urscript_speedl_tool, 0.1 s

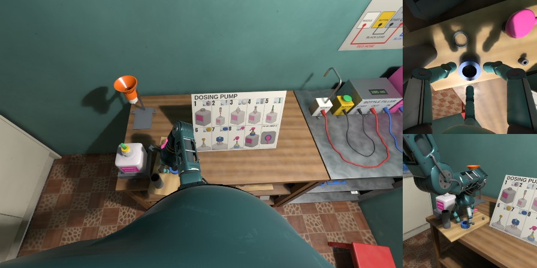R -125 826 341, -1 100 1, 77 0 63, 60, tips 0 -39 153, 33 19 152, -33 19 152. Base. Head 8 58. Camera 878, 0 85 53, 100 0 0

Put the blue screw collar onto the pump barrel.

speedl(in_tool([0.005, -0.002, 0.059, 0.00, 0.00, 0.00]), a=5)
rq_move(151)
set_thumb([0.000, 0.000, 0.000])
set_index([0.000, 0.000, 0.000])
set_middle([0.000, 0.000, 0.000])
set_base([0.000, 0.000, 0.00])
set_head([0.00, 0.00])
